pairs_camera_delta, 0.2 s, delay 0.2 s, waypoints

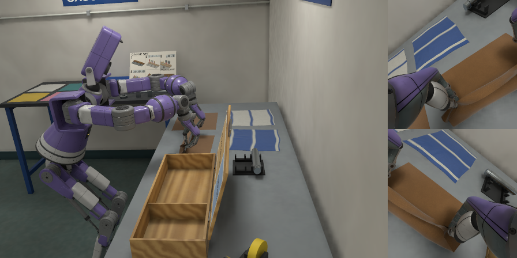R -33 74 1750, -34 85 39, 93 36 4, 0, tips 15 44 122, 16 57 125, 3 51 124, -13 48 122. L -3 -2 1936, -34 86 39, -93 -36 -4, 0, tips 13 -41 125, 21 -50 125, 5 -50 126, -12 -47 122. Base. Camera 1628, -6 -93 -37

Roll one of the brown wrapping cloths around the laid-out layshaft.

R: position x=+4 y=+0 z=+0 rotation rx=+0.2 ry=-0.4 rz=+1.1 thumb thumb_x=+4 thumb_y=+23 thumb_z=-12 index index_x=+3 index_y=-19 index_z=-8 middle middle_x=+1 middle_y=-6 middle_z=-3 ring ring_x=+0 ring_y=+1 ring_z=+0 | L: position x=+2 y=+2 z=+1 rotation rx=-0.1 ry=-0.5 rz=+1.3 thumb thumb_x=+6 thumb_y=-34 thumb_z=-17 index index_x=-2 index_y=+21 index_z=-10 middle middle_x=+0 middle_y=+10 middle_z=-6 ring ring_x=+0 ring_y=+0 ring_z=+0 | base forward=+0 left=+0 turn_left=+0.0
